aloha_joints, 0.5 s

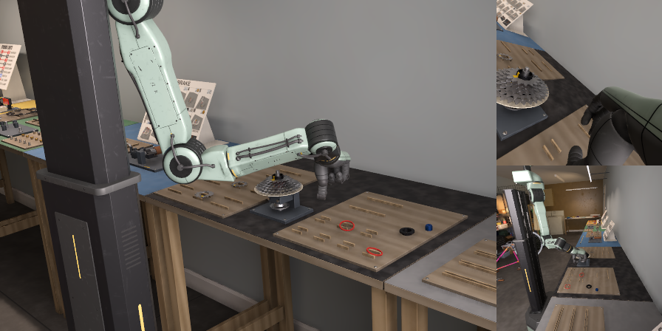R joints 57 6 99 48 -93 -65, 454 -260 97, 15 16 -98, 94 29 19, 26, tips 22 25 129, 22 88 130, 8 52 89, -13 48 79. Torso joints 791. Base. Camera -893 -1220 691, 70 65 -29, 66 -75 -8
[0.990, 0.102, 1.720, 0.832, -1.616, -1.130, 0.22, 0.022, 0.025, 0.129, 0.022, 0.088, 0.130, 0.008, 0.052, 0.089, -0.013, 0.048, 0.079, 0.791, 0.000, 0.000, 0.000]

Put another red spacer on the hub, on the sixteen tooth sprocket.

[1.093, 0.115, 1.573, 0.853, -1.403, -0.957, 0.23, 0.022, 0.025, 0.128, 0.022, 0.088, 0.130, 0.008, 0.053, 0.089, -0.013, 0.048, 0.080, 0.791, 0.000, 0.000, 0.000]
